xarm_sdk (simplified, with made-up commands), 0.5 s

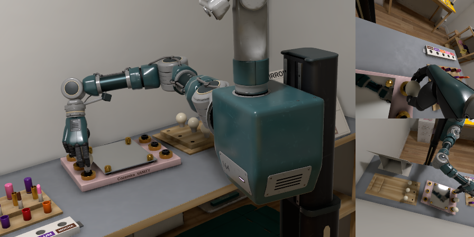R 352 -553 96, -8 -24 -97, 28 93 -25, 36, tips 16 21 124, 24 73 125, 7 72 125, -10 40 58, -22 41 53. Base. Camera 510 845 677, -31 -90 -32, -94 34 -7
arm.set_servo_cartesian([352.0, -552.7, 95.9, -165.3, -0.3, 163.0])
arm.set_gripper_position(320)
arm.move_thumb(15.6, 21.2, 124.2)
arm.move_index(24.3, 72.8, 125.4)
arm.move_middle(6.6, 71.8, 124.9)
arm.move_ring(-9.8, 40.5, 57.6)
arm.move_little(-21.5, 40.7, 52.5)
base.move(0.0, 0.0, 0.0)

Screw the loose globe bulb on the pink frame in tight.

arm.set_servo_cartesian([352.5, -553.4, 94.8, -165.5, -0.1, 96.8])
arm.set_gripper_position(191)
arm.move_thumb(16.9, 39.9, 119.1)
arm.move_index(22.5, 61.2, 122.4)
arm.move_middle(6.1, 61.5, 121.9)
arm.move_ring(-10.7, 42.1, 55.9)
arm.move_little(-21.5, 41.6, 50.7)
